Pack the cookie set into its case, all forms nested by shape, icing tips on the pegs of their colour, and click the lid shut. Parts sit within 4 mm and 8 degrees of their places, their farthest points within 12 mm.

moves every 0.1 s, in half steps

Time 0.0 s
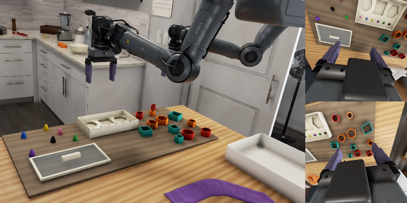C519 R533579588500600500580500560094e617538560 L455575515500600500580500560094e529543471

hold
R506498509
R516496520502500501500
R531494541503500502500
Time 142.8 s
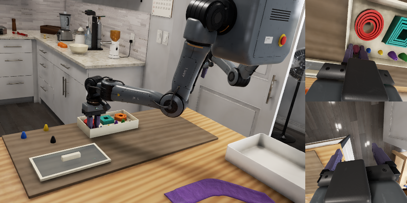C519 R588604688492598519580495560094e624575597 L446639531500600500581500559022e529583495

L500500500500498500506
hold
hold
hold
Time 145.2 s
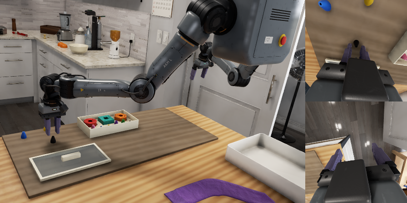C519 R588604688492598519580495560094e624575597 L409634506500600500580500560028e498571493

L500500500
hold
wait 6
L500528500498502499507
L502554501
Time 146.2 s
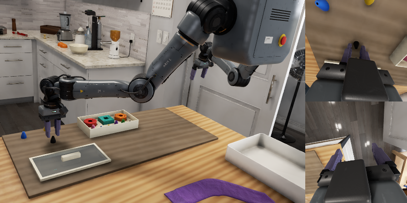C519 R588604688492598519580495560094e624575597 L409639506500600499581500559028e497570492

L502548501
L500526500
L498510499
hold
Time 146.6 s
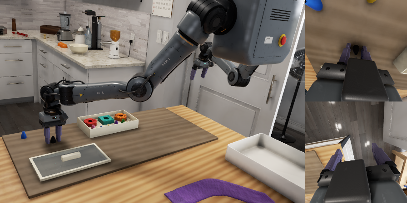C519 R588604688492598519580495560094e624575597 L409644506500600499581500559035e496569492

hold
hold
hold
L500500500500500500482
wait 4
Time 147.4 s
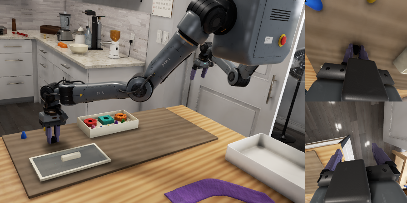C519 R588604688492598519580495560094e624575597 L409644506500600499581500559021e496569492

hold
L500498500
L500494500500500500495
L502476501
L505452503
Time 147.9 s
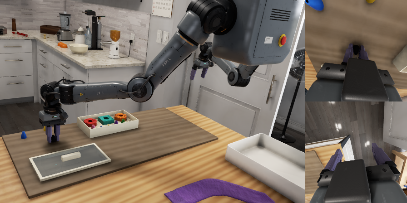C519 R588604688492598519580495560094e624575597 L409641506500600500581500559021e497570492

L519436514
L540432530
L562446544
L578472553
